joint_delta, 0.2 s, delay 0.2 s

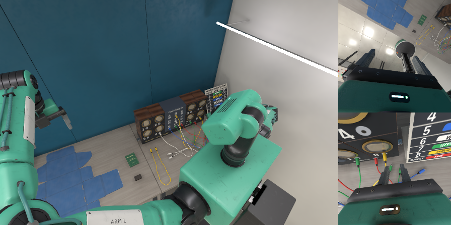R joints 5 67 -34 79 50 -30 34, 525 -651 112, 51 -15 -85, -28 -96 0, 31. L joints -18 137 33 87 134 -98 21, 526 397 781, 0 0 -100, 0 -100 0, 110. Torso joints 867. Base. Camera -34 391 1283, 50 -50 -70, -70 -71 1

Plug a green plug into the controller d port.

R482477493450500569474500 B500500500
